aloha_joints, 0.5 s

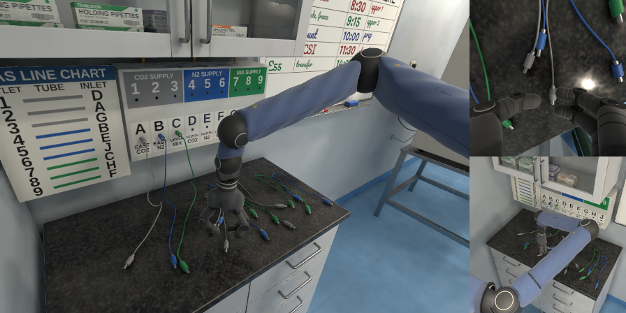R joints 108 37 -121 105 -65 12 -57, 750 -205 50, -3 6 -100, -83 -55 -1, 22, tips 0 -23 158, 15 22 160, -15 22 160. Torso joints 684. Base. Camera 412 258 644, 50 -73 -47, -80 -59 7
[1.884, 0.647, -2.108, 1.830, -1.135, 0.203, -1.000, 0.14, 0.000, -0.023, 0.158, 0.015, 0.022, 0.160, -0.015, 0.022, 0.160, 0.684, 0.000, 0.000, 0.000]

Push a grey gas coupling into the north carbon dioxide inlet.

[1.830, 0.654, -2.128, 1.838, -1.098, 0.150, -1.077, 0.15, 0.000, -0.023, 0.158, 0.015, 0.022, 0.160, -0.015, 0.022, 0.160, 0.684, 0.000, 0.000, 0.000]
